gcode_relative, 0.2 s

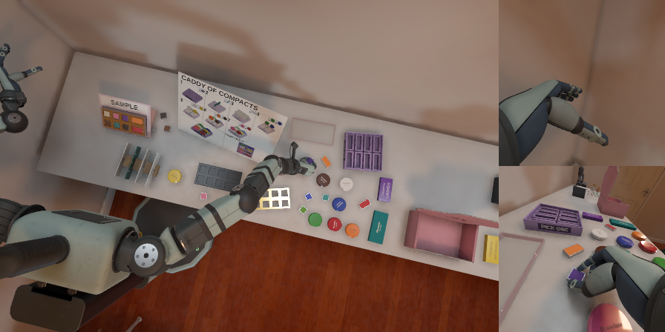R 499 -647 12, 54 -19 -82, -35 -94 -1, 10, tips 13 24 104, 12 56 105, 5 37 58, -9 34 52. L 545 343 397, 93 -20 -31, -32 -86 -40, 81, tips 13 10 103, 18 -89 104, 3 -89 105, -11 -90 102. Base. Camera 273 -441 1239, 12 3 -99, 22 -97 -1

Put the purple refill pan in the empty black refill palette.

T1 G91 G1 X-1.3 Y1.8 Z12.9 A0.0 B0.0 C0.0 S0.0
T1 M100 (thumb) -0.9 -1.9 1.5
T1 M100 (index) -1.4 2.6 2.2
T1 M100 (middle) 0.0 0.0 -1.6
T1 M100 (ring) 0.0 0.0 -1.6
T2 G91 G1 X0.3 Y-0.3 Z-0.1
